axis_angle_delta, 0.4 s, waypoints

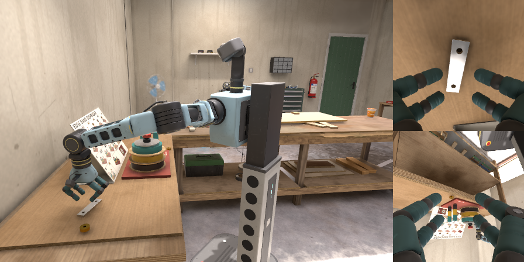R 388 -333 1024, 7 66 -74, -99 11 1, 46, tips 19 -31 131, 19 31 131, -19 30 131, -19 -31 131. L 265 658 870, 4 -6 -100, 83 55 0, 36, tips 19 26 110, 19 -27 111, -19 -27 112, -19 26 111. Base. Camera -480 1018 1322, 58 -77 -26, -80 -60 2

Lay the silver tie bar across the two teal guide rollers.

right position: 0.0 0.0 0.0; gripper: 4.6; thumb: 0.0 0.0 0.0; index: 0.0 0.0 0.0; middle: 0.0 0.0 0.0; ring: 0.0 0.0 0.0
left position: 0.0 0.0 -1.6; rotation: 0.34 0.23 -0.91 9.3; gripper: 3.4; thumb: 0.0 0.0 0.0; index: 0.0 0.1 -0.1; middle: 0.0 0.1 -0.2; ring: 0.0 -0.1 -0.1
base: 0.0 0.0 0.0
